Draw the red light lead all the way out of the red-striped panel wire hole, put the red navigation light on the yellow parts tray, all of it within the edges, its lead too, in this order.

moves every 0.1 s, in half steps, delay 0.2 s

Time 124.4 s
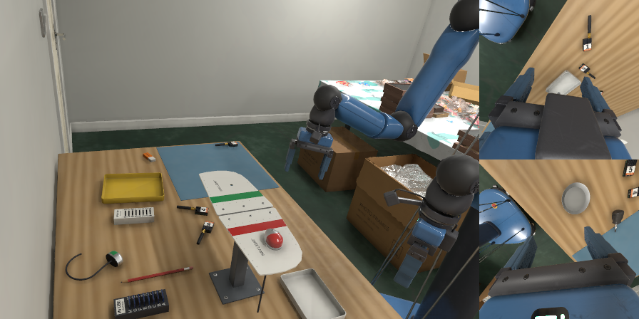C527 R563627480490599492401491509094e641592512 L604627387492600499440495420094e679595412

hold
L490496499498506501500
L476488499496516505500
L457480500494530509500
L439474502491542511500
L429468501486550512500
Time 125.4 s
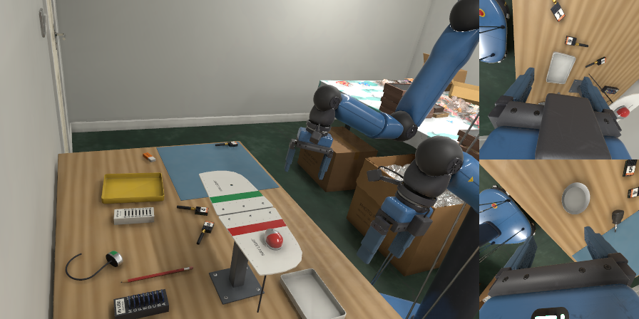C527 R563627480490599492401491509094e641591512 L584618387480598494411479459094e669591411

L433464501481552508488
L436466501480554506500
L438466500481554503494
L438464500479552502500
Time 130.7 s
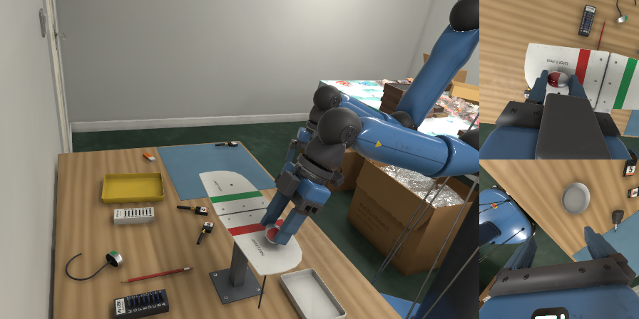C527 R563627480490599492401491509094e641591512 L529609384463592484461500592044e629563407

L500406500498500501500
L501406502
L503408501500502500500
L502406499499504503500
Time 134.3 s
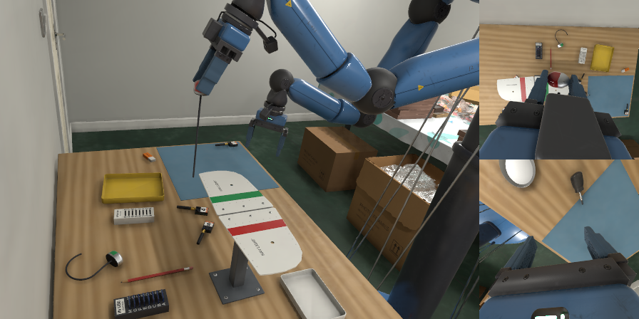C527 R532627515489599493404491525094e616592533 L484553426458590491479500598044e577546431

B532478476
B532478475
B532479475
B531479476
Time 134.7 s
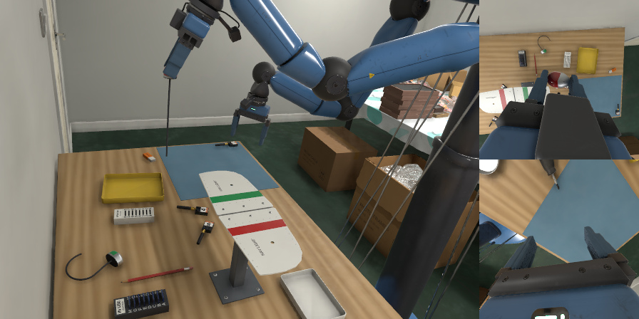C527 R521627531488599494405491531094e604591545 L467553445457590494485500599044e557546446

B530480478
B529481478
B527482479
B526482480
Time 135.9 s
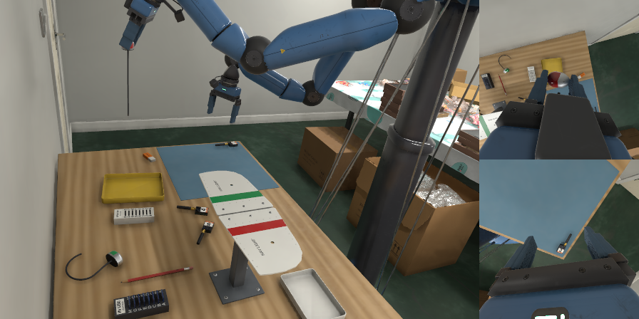C527 R496627579488599496412491547094e580591577 L427553504457590501503500600044e517546487

hold
hold
hold
hold
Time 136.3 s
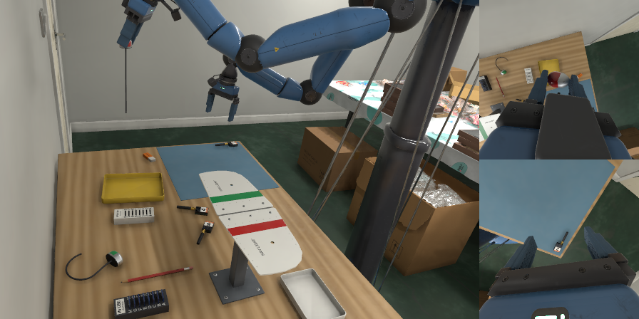C527 R495627582488599496413491548094e579591579 L425553508457590502504500600044e514546491

hold
hold
hold
hold
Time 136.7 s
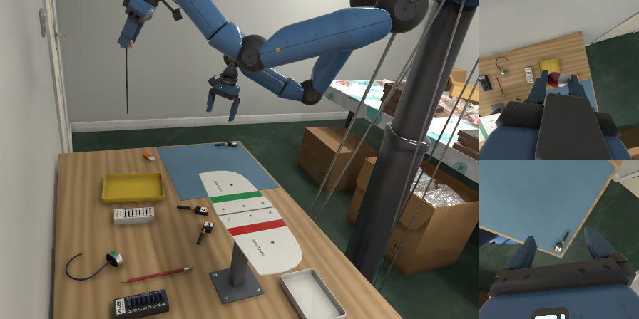C527 R495627581487599496413491548094e579591579 L426553507457590502504500600044e514546490

hold
L498520497501502502500
L492546498501504502500
L486574497499506503500
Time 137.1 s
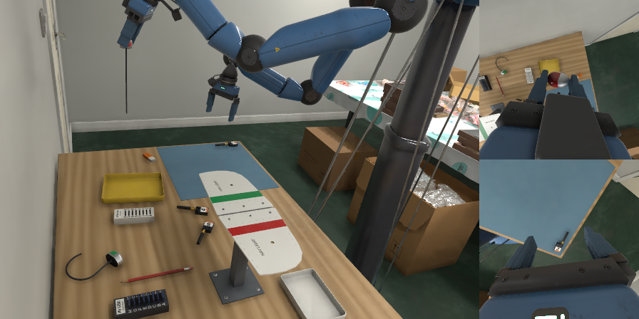C527 R495627581488599496413491548094e579592579 L425553507457590502504500600044e514546490

L482590498499508503500
L482600498501508504500
L482602498501506504500
L482604495501506504500
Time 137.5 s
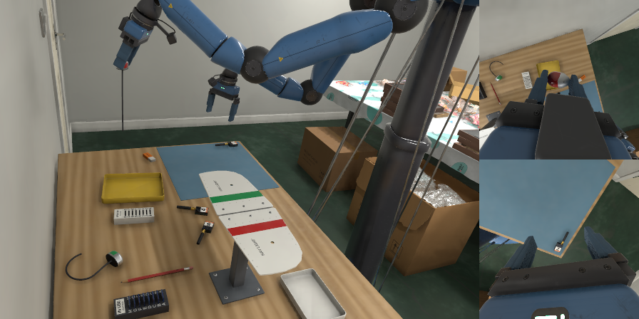C527 R495627581488599496413491548094e579592579 L422571507456589504509500600044e518552488

L482602495501506504500
L482598495501504504500
L483592497501504504500
L487572499
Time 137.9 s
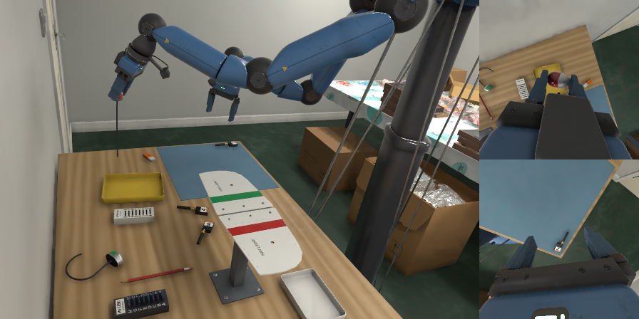C527 R495627581488599496413491548094e579592579 L418594506453588506514500599044e521559486

L492546498502502503500
L496520501
L500506500
hold
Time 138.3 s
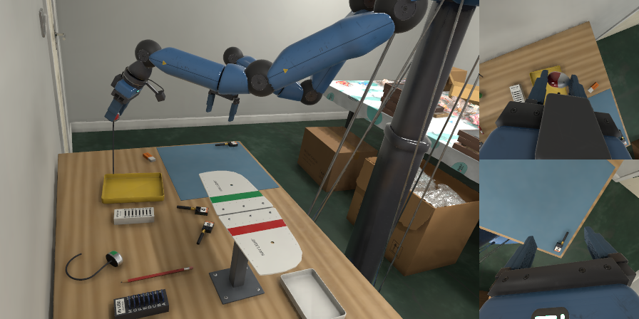C527 R495627581488599496413491548094e579591579 L415607505452587508515500599044e522560485

hold
hold
hold
L502518496
L505538489
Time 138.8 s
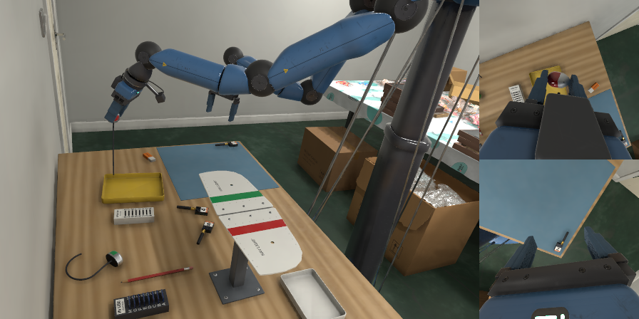C527 R495627581488599496413491548094e579591579 L415608505451587508516499599044e522560485

L511554476
L520560465499502503500
L534562461501504504500
L542560462502504506500
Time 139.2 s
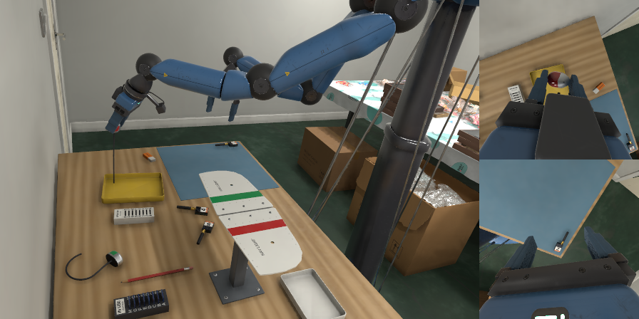C527 R495627581488599496413491548094e579591579 L417618502451587508516500599044e523562484

L545562470500502507500
L546566479499502506500
L544568487501504504500
L542570494501504504500
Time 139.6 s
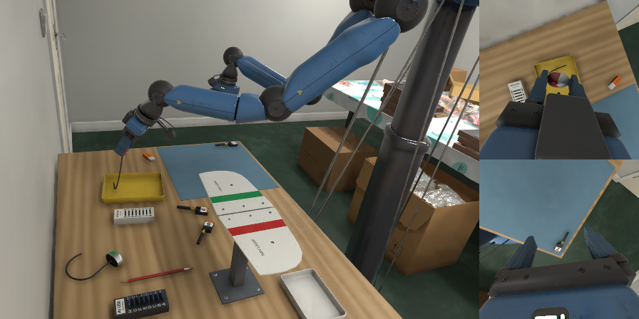C527 R495627581488599496413491548094e579591579 L426632494448585510518500598044e534574479

L541572504
L539572512501502502500
L534564516
L527554516499500503500
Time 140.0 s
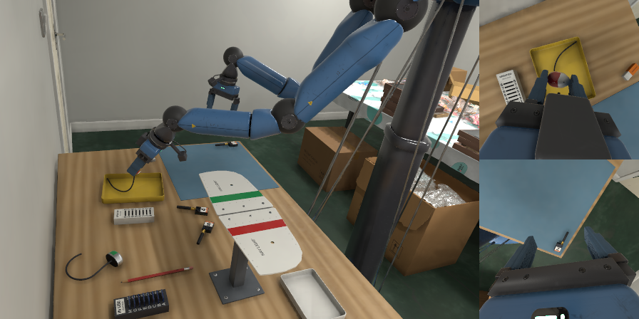C527 R495627581488599496413491548094e579591579 L435648494446583511521500598044e544581477

L519542514
L514534510
L510528508
L507522507
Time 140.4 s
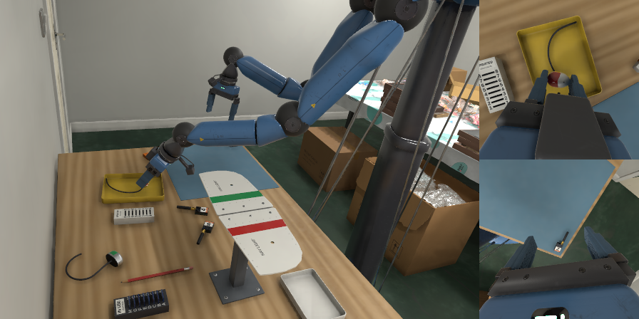C527 R495627581488599496413491548094e579591579 L440659497445583511521501598044e547583478

L505512504
hold
hold
L500500500
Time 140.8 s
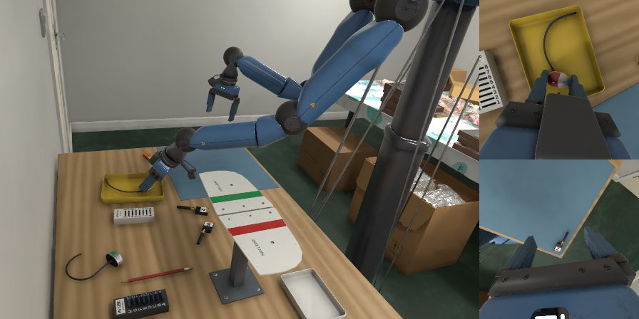C527 R495627581488599496413491548094e579591579 L442663498445583511521501598044e547583479

L500500500500500500513
hold
hold
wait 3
L500496500
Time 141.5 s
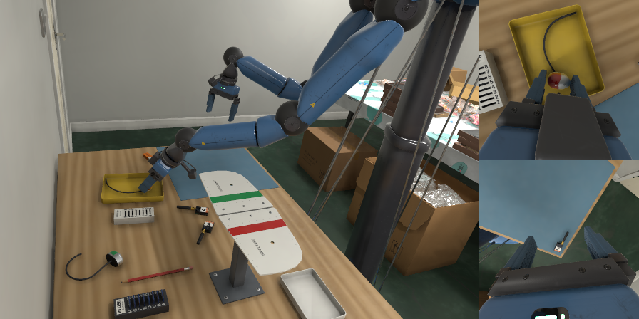C527 R495627581488599496413491548094e579592579 L442663498445583511521501598056e547583479

L503478501
L507454500501500497532
L512430499500502493500
L515414497498502489523
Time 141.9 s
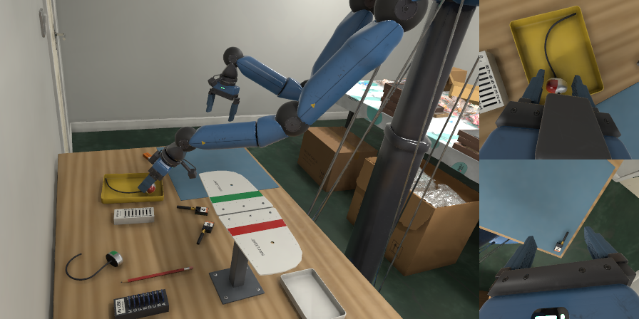C527 R495627581488599496413491548094e579591579 L442661498445583511521501598057e548584479

L521410496498500487500
L523414495497500485500
L518430495497500488500
L513450498
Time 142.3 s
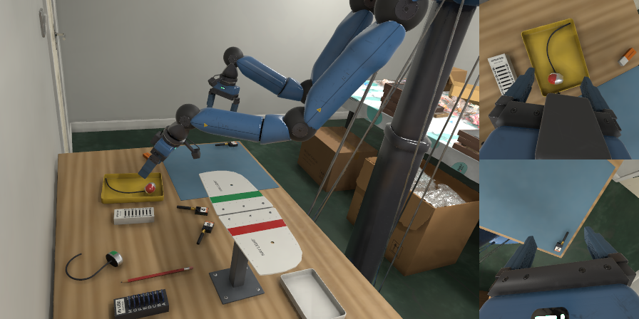C527 R495627581488599496413491548094e579591579 L445643498451586511521500598094e553587478

L509474499498500497500
hold
hold
hold
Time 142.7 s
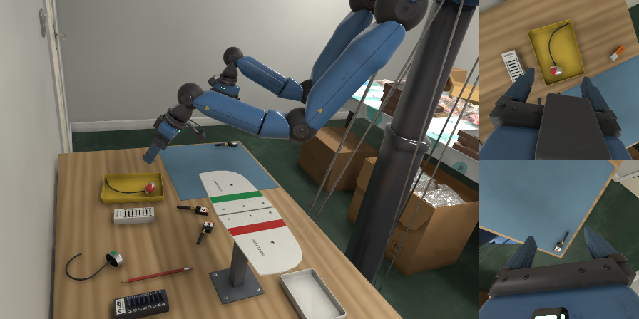C527 R495627581488599496413491548094e579591579 L449632497456589509521501598094e553587478

hold
hold
hold
hold
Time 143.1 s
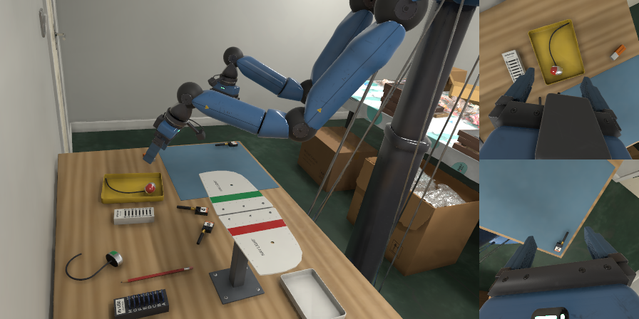C527 R495627581488599496413491548094e579591579 L449632497456589509522501598094e553587478

hold
hold
hold
hold
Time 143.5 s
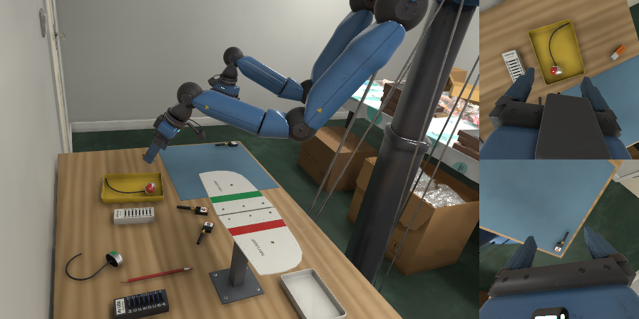C527 R495627581488599496413491548094e579591579 L449632497456589509521501598094e553587478

done
